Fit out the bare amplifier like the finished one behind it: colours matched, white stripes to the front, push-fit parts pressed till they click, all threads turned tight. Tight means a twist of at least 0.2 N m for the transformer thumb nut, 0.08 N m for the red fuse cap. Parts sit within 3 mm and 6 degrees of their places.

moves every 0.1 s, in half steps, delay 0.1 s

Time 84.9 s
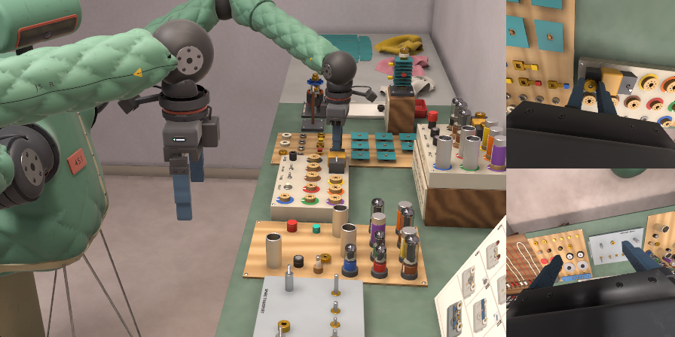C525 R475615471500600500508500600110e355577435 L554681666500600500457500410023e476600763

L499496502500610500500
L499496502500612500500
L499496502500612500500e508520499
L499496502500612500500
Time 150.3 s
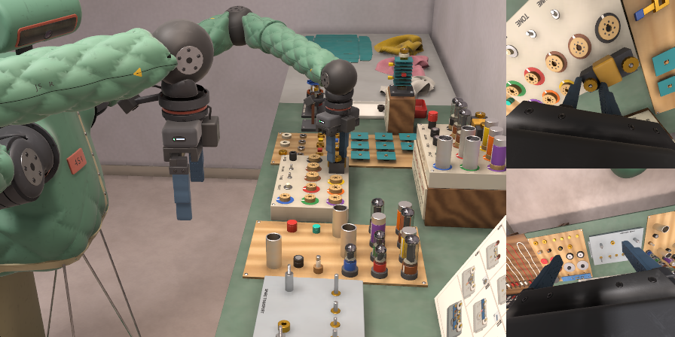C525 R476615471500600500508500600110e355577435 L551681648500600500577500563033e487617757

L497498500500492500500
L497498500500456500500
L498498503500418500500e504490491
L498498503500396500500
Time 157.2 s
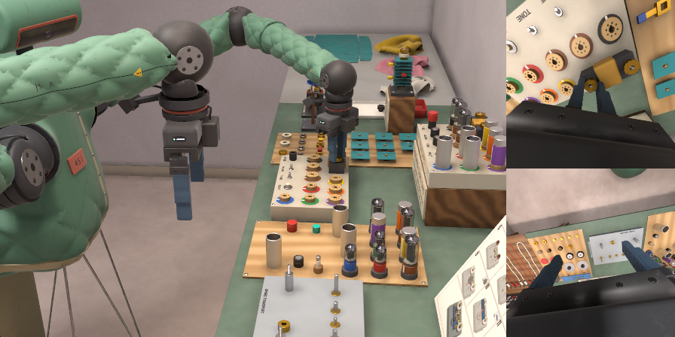C525 R476615471500600500508500600110e355577435 L551681648500600500577500564022e487618757

hold
L499496502500500500511
hold
hold
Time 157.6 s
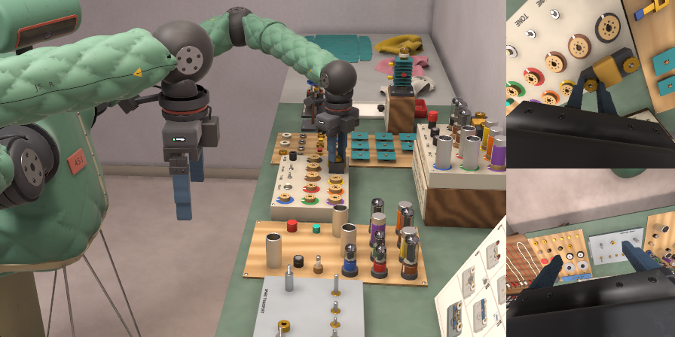C525 R475615471500600500508500600110e355577435 L551681648500600500578500563033e487618757

hold
L498498503500492500500
L498498503500456500500e505494493
L496498502498416499500
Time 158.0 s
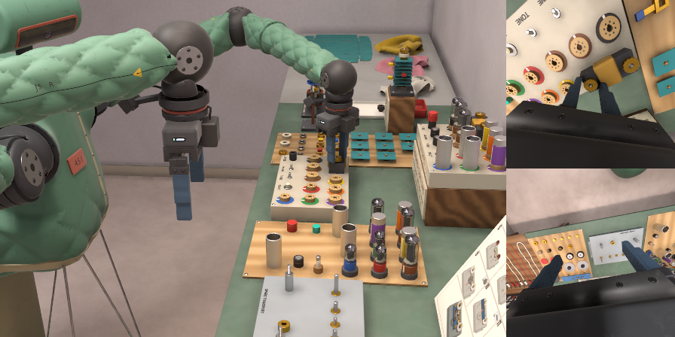C525 R476615471500600500508500600110e355577435 L551681648500600500570500572033e487617757

L497496500498394499500e505488489
L499500502500390500500
L499498502500390500500
L499496502498388499500e503490492
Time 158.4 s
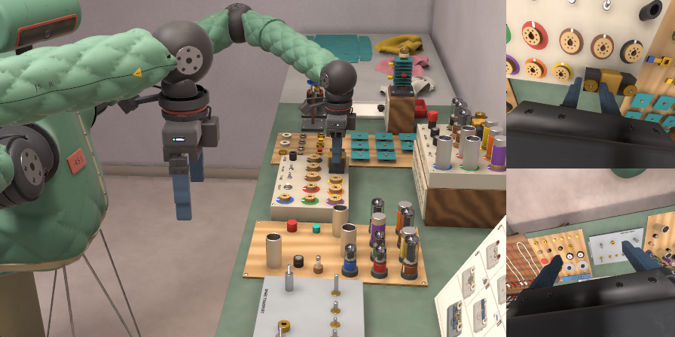C525 R475615471500600500508500600110e355577435 L551681648500600501501499600033e487615756

L498496503498388499500
L498496503500388500500e504486491
L497498500500390500500
L498496499498388499500e504488491
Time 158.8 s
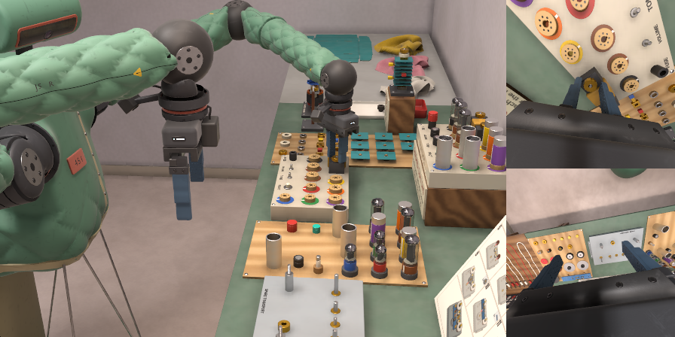C525 R475615471500600500508500600110e355576435 L551681648500600500430500571033e486612756

L499500502498390499500
L498498503500390500500e504484488
L498498503500390500500
L499496502500390500500
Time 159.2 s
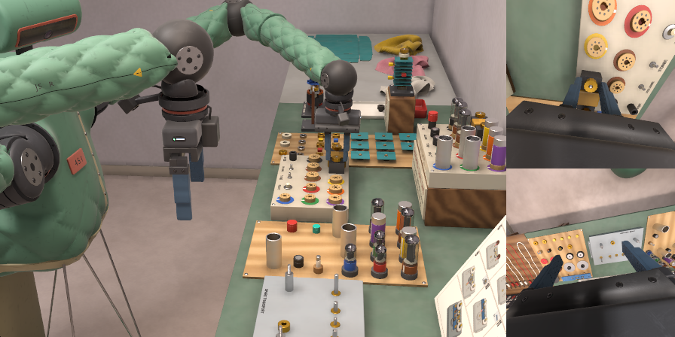C525 R476615471500600500508500600110e355577435 L551681648500600500400500501033e486608755

L499496502498388499500e504488491
L499498502498396499500
L498498503500432500500
hold
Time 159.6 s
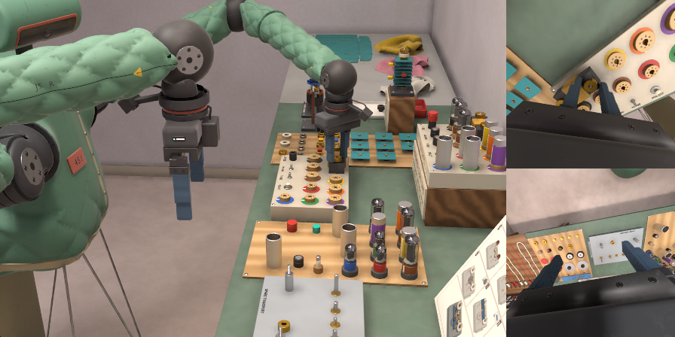C525 R475615471500600500508500600110e355577435 L551681648500600500421500438033e485606755

hold
hold
L499496502500500500467
hold
hold
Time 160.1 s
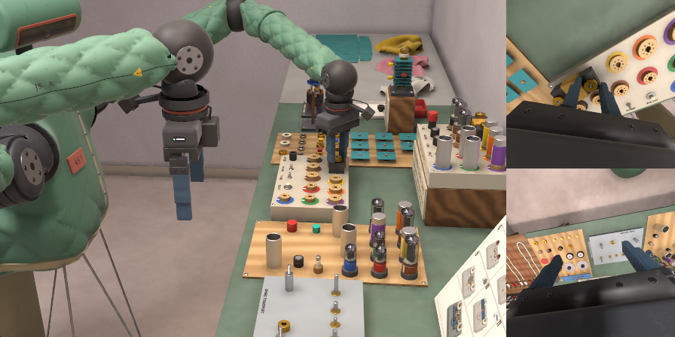C525 R476615471500600500508500600110e355577435 L551681648500600500423500437022e485606755

hold
L498498503498524499500
L498498503498566499500e505510496
L498498503500598500500
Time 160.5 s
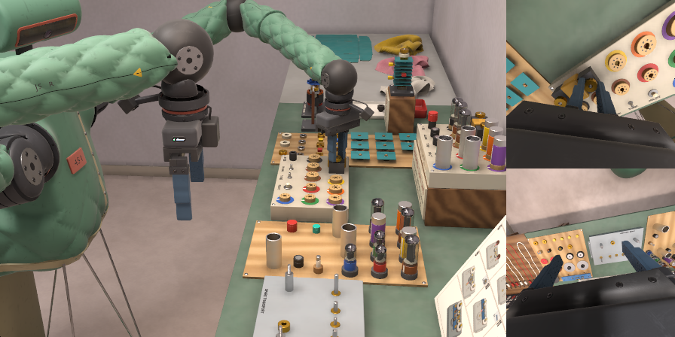C525 R476615471500600500508500600110e355577435 L551681648500600500412500453022e485607755

L499498502500612500500
L499498502500612500500e510522497
L499498502500610500500
L499498502500612500500e508514496
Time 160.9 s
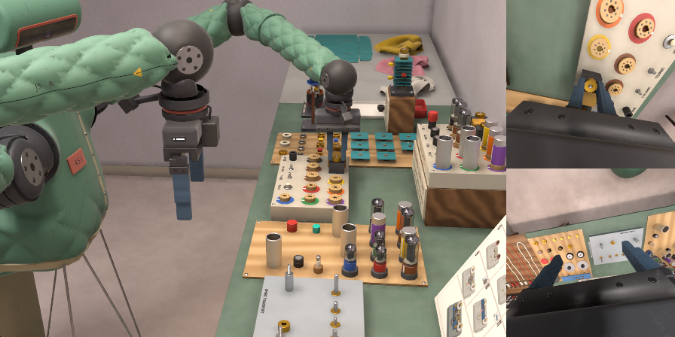C525 R475615471500600500508500600110e355577435 L551681648500600500404500529022e486610756

L499498502500612500500
L499498502500612500500
L499498502500612500500e508518496
L499498502500590500500
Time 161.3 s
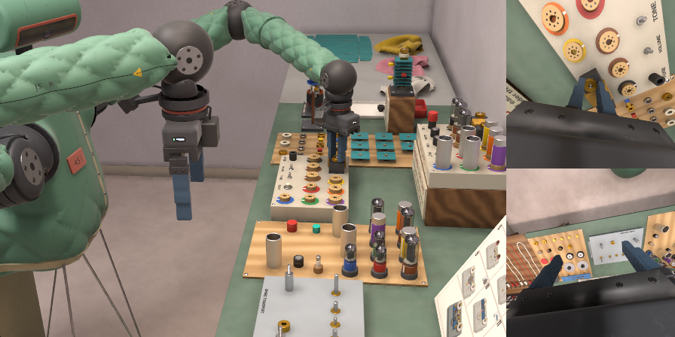C525 R476615471500600500508500600110e355577435 L551681648500600500451500587022e486613756

L499498502500552500500
hold
hold
hold
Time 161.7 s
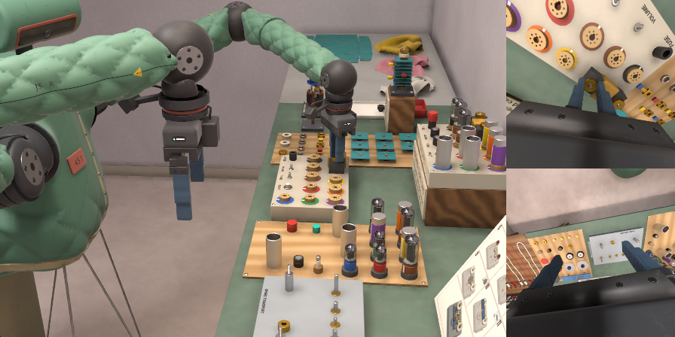C525 R476615471500600500508500600110e355577435 L551681648500600500470500595022e486614756

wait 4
L497498500500504500512
hold
hold
L499498502
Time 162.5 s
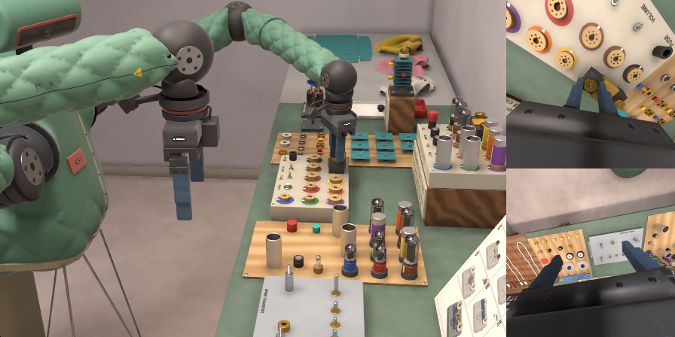C525 R476615471500600500508500600110e355577435 L551681648500600500471500596034e486614756

L498486499
L498462496
L493448475498504499500
L485454445498508499500e524474456
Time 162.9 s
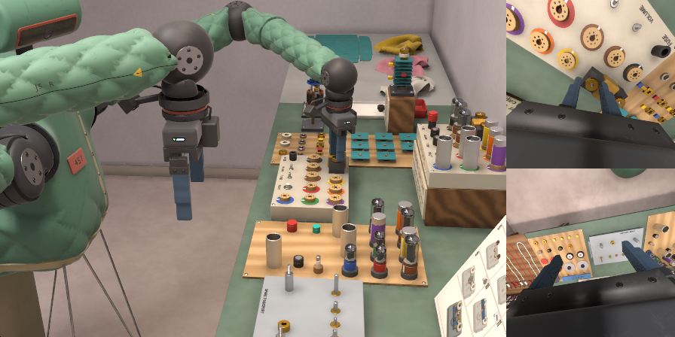C525 R476615471500600500508500600110e355577435 L551677647500600500472500596034e487612755

L479470413500510500500
L476484397500512500500
L475496391500512500500
L475504394500512500500e548494412
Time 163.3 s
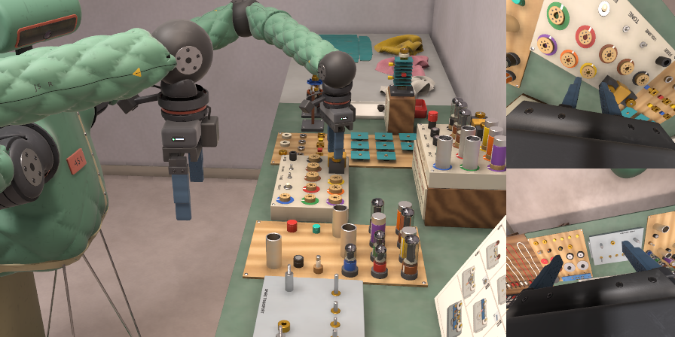C525 R476615471500600500508500600110e355577435 L547672629500600500480500598034e495608741

L475504391500514500500e548494406
L475502391498514499500e544496404
L472504389498514499500e543502398
L473504390498512499500e538504402
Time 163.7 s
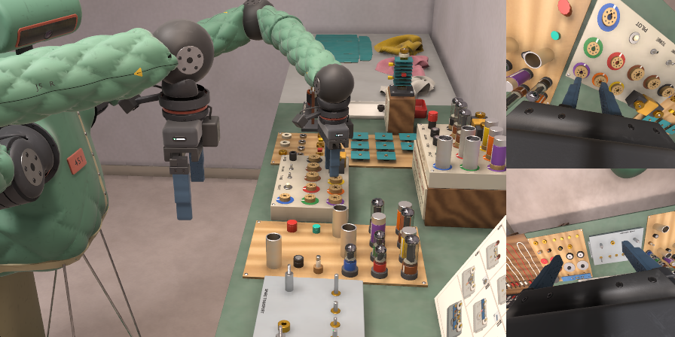C525 R476615471500600500508500600110e355576436 L543673606500600500489500599034e503606723

L475504391500512500500e537506394
L475504391500512500500e534508391
L473506390498514499500e529508391
L475506394498514499500e524510394
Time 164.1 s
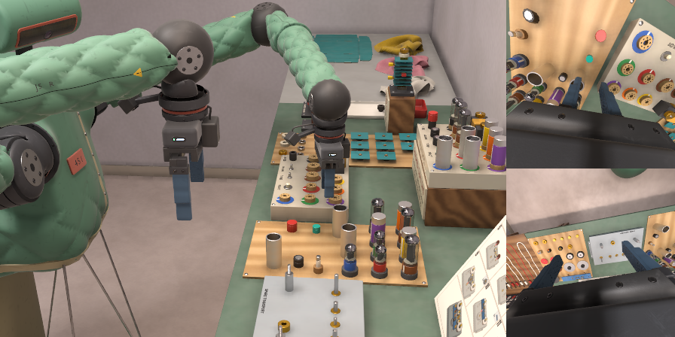C525 R476615471500600500508500600110e355576436 L538675583500600501498499600034e510606703

L475506391498514499500e522512388
L475508391500512500500e517516387
L475516394500512500500e513520389
L476526399498512499500e511528392
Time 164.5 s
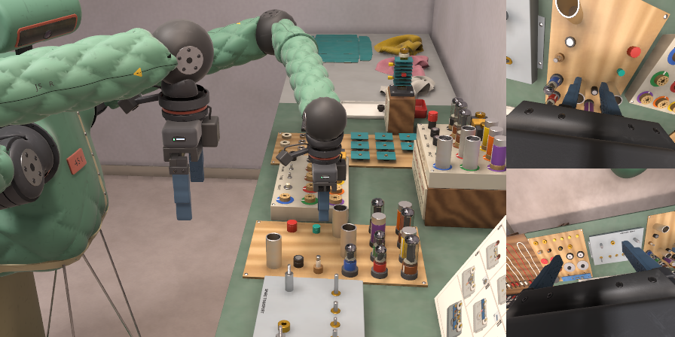C525 R475615471500600500508500600110e355576436 L533677560500600501507499600034e513607681

L480532422498510499500e507528414
L487534456
L494526484
L497518498
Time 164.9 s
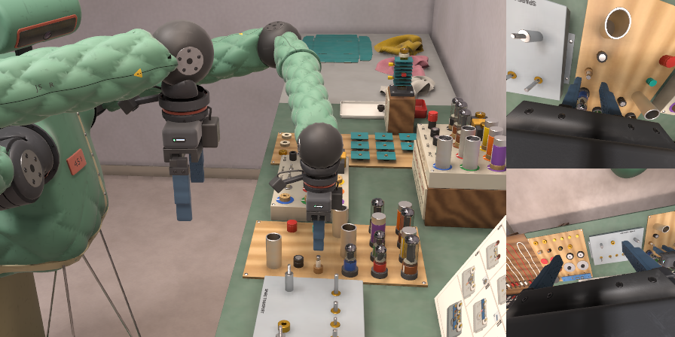C525 R476615471500600500508500600110e355576436 L530684546500600501513499599034e514611670

L499508502
hold
hold
hold
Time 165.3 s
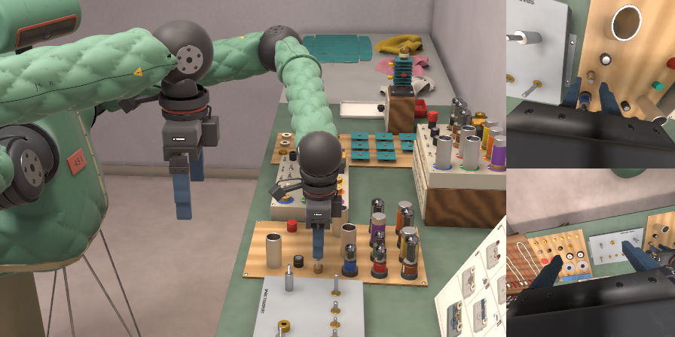C525 R475615471500600500508500600110e355576436 L530686546500600500513500599034e514612670

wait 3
L498496503
hold
L498496503
hold
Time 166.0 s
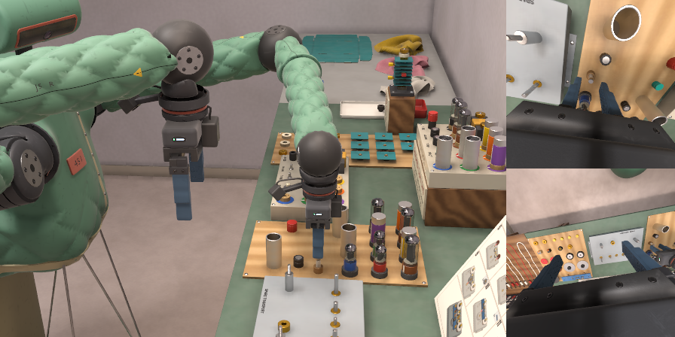C525 R475615471500600500508500600110e355576436 L530686546500600500513500599034e514612670

hold
L500512503500502500490
L500526503
L498530503
L498520503
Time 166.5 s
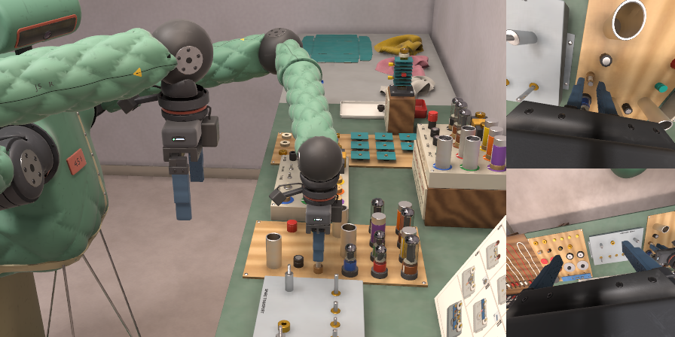C525 R476615471500600500508500600110e355576436 L530691546500600500513500599024e515615670

hold
L499502502
hold
hold
hold
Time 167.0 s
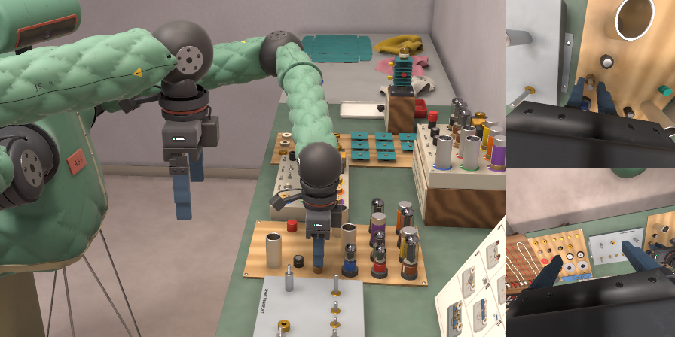C525 R475615471500600500508500600110e355576436 L530692546500600500513500599024e515615670

hold
L498496503500500500476
hold
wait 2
L497482500
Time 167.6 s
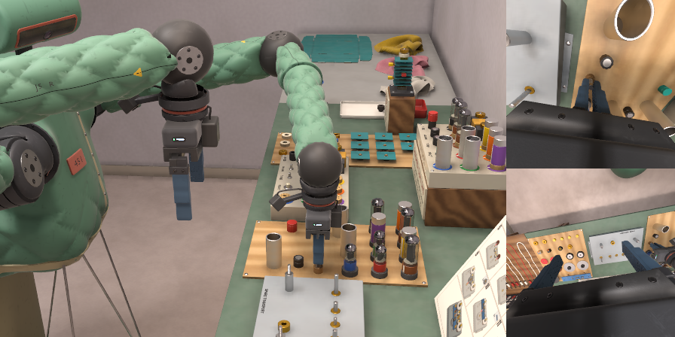C525 R475615471500600500508500600110e355576436 L530692546500600500513500599008e515615670

L497458500
L497440515
L498436540
L496446571
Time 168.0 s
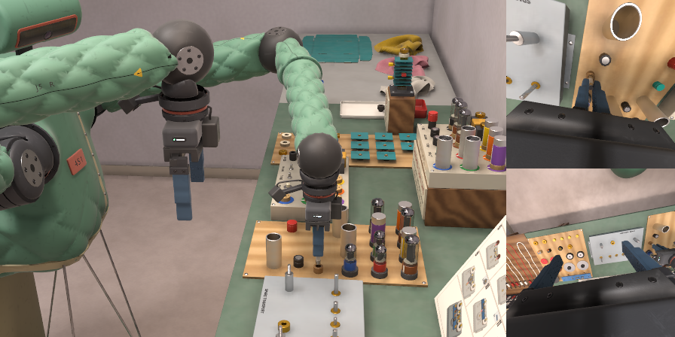C525 R476615471500600500508500600110e355576436 L530684548500600500513500599008e514611674

L496458595e493480579
L494468611e490486596
L493478616e487492601
L493484616e484498602
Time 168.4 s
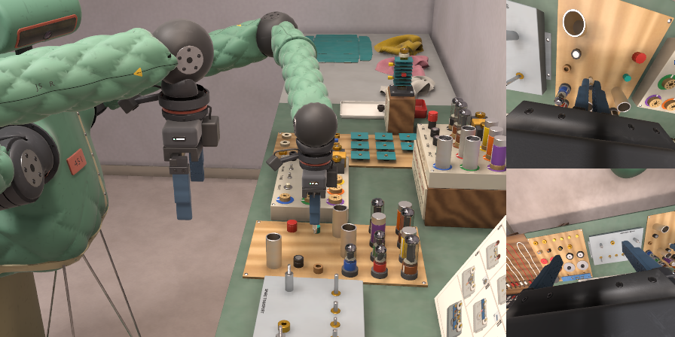C525 R475615471500600500508500600110e355576436 L529676567501600500513500599008e511606695

L493486616e479498601
L494486614e477504597
L493488616e472506601
L493486616e468506600
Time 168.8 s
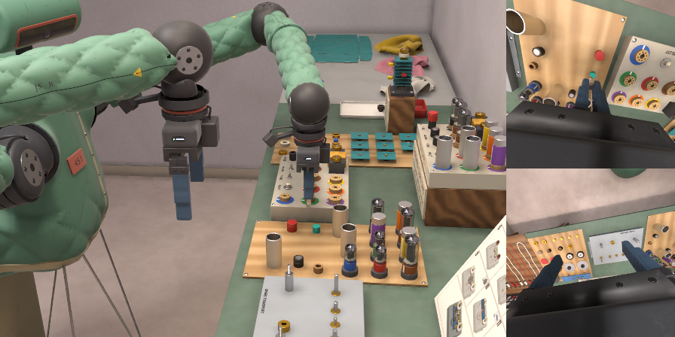C525 R475615471500600500508500600110e355576436 L528674590500600500514500599008e505606717

L493486616e463508599
L495486617e458508600
L493488616e454510595
L493486616e450510594
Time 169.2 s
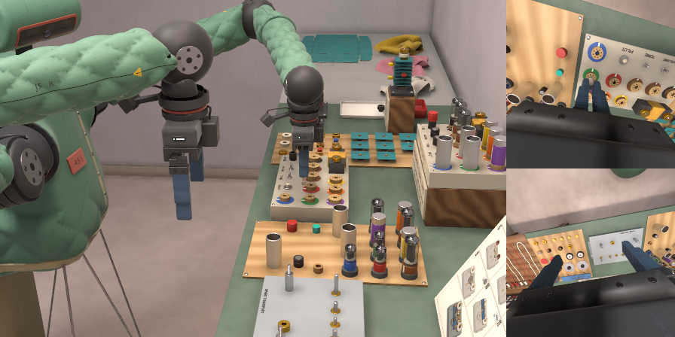C525 R475615471500600500508500600110e355576435 L527672614500600500514500599008e496606739

L493486616e446514592
L493486616e442516591
L493488616e439520589
L494490614e436516582
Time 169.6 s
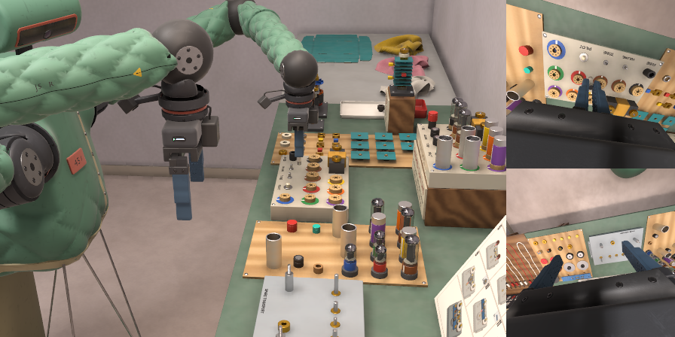C525 R475615471500600500508500600110e355577435 L526670637500600500514500599008e483609759

L494494619e431520583
L494502611e434526575
L494514604e438532566
L496526581e453528548
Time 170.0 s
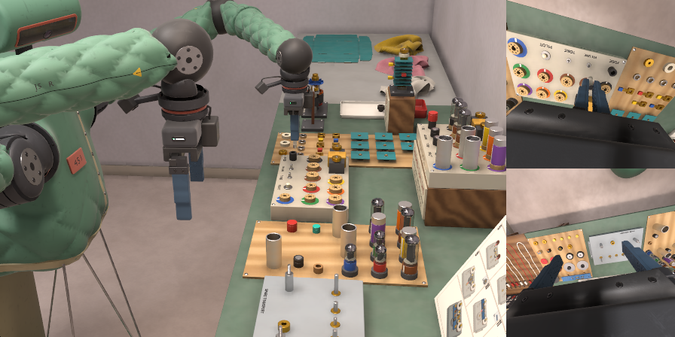C525 R475615471500600500508500600110e355577435 L525670661500600500514500599008e468614776

L497534549
L499528519
L499520504
L499508502
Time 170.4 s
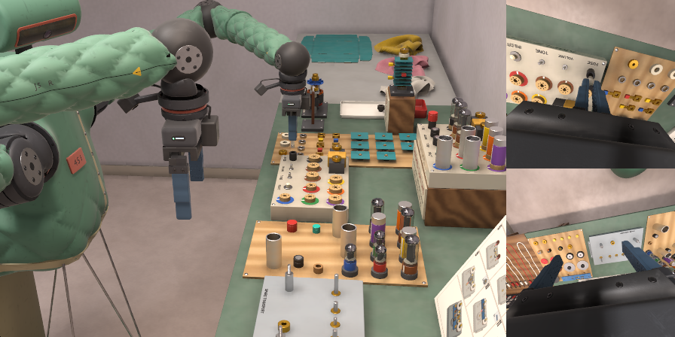C525 R476615471500600500508500600110e355577435 L524676669500600500514500599008e464618780

L497502500
hold
hold
hold
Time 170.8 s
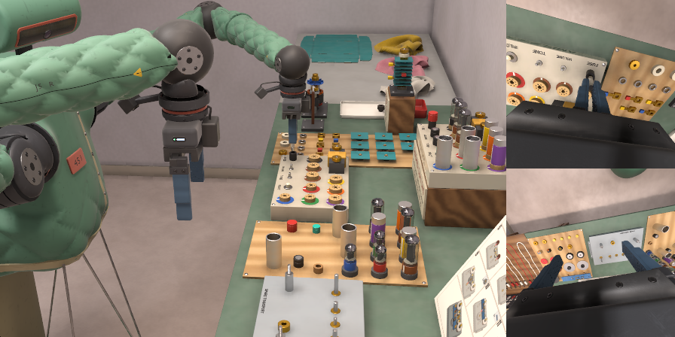C525 R476615471500600500508500600110e355577435 L524677669500600500513500599008e464618780

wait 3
L497498500
hold
hold
L499498502
hold
L500500503
L500504503
